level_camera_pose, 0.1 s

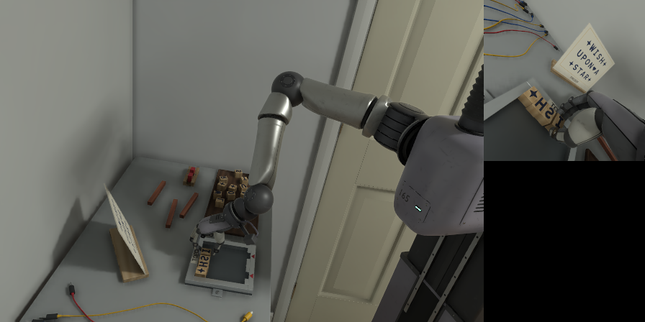R 2 664 727, -5 100 1, -99 -5 9, 20, tips 13 22 104, 20 55 106, 5 55 105, -9 37 46. Base. Camera 1495, 7 48 88, 99 -14 0
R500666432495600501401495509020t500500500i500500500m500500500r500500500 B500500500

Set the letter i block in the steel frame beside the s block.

R500667431495600501401495509006t500502500i500499500m500499500
